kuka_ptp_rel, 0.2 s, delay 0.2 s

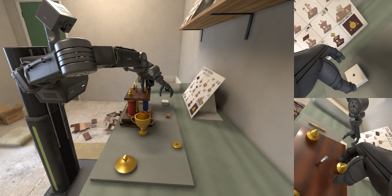R joints 110 27 -105 98 105 -47 3, 513 17 194, -1 -3 -100, 42 90 -3, 31, tips 12 17 105, 20 61 105, 5 61 105, -8 34 55, -18 33 50. L joints 105 44 -124 82 86 -34 37, 646 238 82, -1 -8 -100, -99 16 0, 63, tips 12 -1 105, 20 -77 105, 5 -77 106, -8 -34 56, -18 -33 50. Torso joints 671. Base. Camera 567 -709 440, -6 93 -37, 100 6 0

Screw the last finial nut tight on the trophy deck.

R: PTP_REL {A1 0.35, A2 -0.69, A3 -0.78, A4 -1.41, A5 2.42, A6 -1.14, A7 -3.71}
R: GRIP(15.4)
R: SET_thumb({thumb_x 0.0, thumb_y 2.5, thumb_z 0.0})
R: SET_index({index_x 0.0, index_y -5.0, index_z 0.0})
R: SET_middle({middle_x 0.0, middle_y -5.1, middle_z 0.0})
L: PTP_REL {A1 0.08, A2 0.01, A3 -0.05, A4 0.15, A5 -0.17, A6 -0.02, A7 0.21}
L: GRIP(63.2)
